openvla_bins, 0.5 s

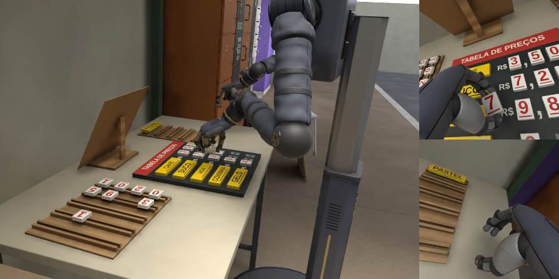R 72 -156 1626, -25 95 17, -84 -30 45, 43, tips 15 18 125, 24 75 126, 6 76 125, -10 40 66, -22 39 59. L 2 32 1217, -6 86 51, 100 5 4, 34, tips 15 -22 124, 23 -70 126, 6 -70 125, -10 -43 56, -22 -42 51. Base. Camera 1344, 6 -95 -32

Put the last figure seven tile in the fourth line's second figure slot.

128 128 128 128 128 128 113 128 128 128 128 128 128 128 128 128 128 128 128 128 128 128 190 125 186 126 181 146 50 128 128 128 128 128 128 128 128 128 128 128 128 128 128 128 128 128 128
